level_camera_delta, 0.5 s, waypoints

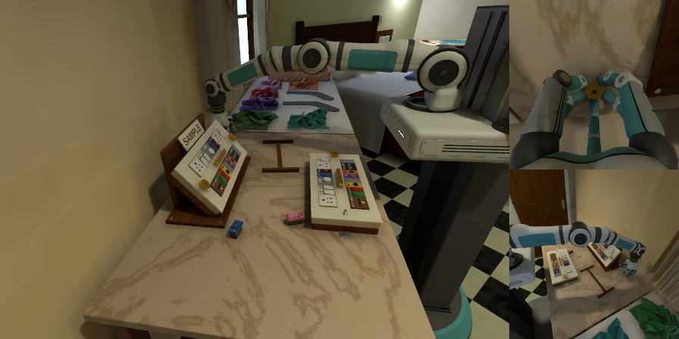R -168 495 1074, 0 100 0, -95 0 -31, 32, tips 0 -23 147, 22 -7 147, 14 20 146, -14 20 146, -23 -8 147. Base. Camera 1294, -2 51 86, 100 5 0

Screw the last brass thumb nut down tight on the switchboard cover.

R500500500500500500479t500512496i483505493m492488494r509487494l516505493
